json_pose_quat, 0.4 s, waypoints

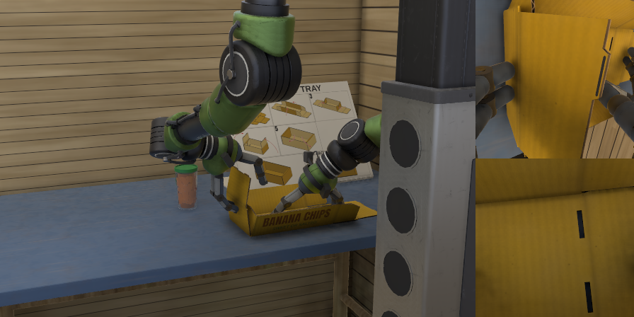R 443 -37 791, 54 -4 -84, -2 -100 3, 126, tips 0 -89 137, 12 82 142, -12 88 138. L 434 121 862, 12 -55 -82, -1 -83 56, 71, tips 0 45 146, 12 -43 147, -12 -44 147. Base. Camera -761 614 1263, 90 -36 -24, -37 -93 -1
{"right": {"position": [0.443, -0.037, 0.791], "rotation": [0.018, 0.960, -0.005, 0.280], "gripper": 0.126, "thumb": [0.000, -0.089, 0.137], "index": [0.012, 0.082, 0.142], "middle": [-0.012, 0.088, 0.138]}, "left": {"position": [0.434, 0.121, 0.862], "rotation": [0.290, 0.955, 0.013, 0.060], "gripper": 0.071, "thumb": [0.000, 0.045, 0.146], "index": [0.012, -0.043, 0.147], "middle": [-0.012, -0.044, 0.147]}, "base": [0.000, 0.000, 0.000]}

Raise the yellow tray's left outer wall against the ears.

{"right": {"position": [0.438, -0.040, 0.773], "rotation": [0.035, 0.961, 0.004, 0.274], "thumb": [0.000, -0.085, 0.139], "middle": [-0.012, 0.082, 0.142]}, "left": {"position": [0.434, 0.114, 0.863], "rotation": [0.361, 0.927, 0.034, 0.094], "index": [0.012, -0.042, 0.147], "middle": [-0.012, -0.042, 0.147]}}
